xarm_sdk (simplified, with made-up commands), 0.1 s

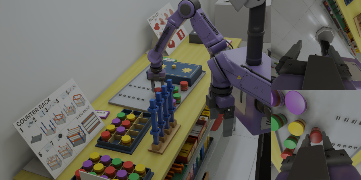R 343 -502 50, 0 0 -100, 94 -35 0, 41. L 332 302 347, 0 0 -100, -1 -100 0, 94. Base. Camera 739 1169 1035, -14 -86 -49, -97 21 -11
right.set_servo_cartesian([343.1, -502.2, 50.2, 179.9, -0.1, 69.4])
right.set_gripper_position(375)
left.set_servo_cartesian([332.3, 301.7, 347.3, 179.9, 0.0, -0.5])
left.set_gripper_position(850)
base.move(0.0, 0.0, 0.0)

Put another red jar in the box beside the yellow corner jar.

right.set_servo_cartesian([343.9, -501.5, 79.1, 179.9, -0.1, 69.4])
right.set_gripper_position(285)
left.set_servo_cartesian([332.2, 301.8, 347.3, 179.9, 0.0, -0.5])
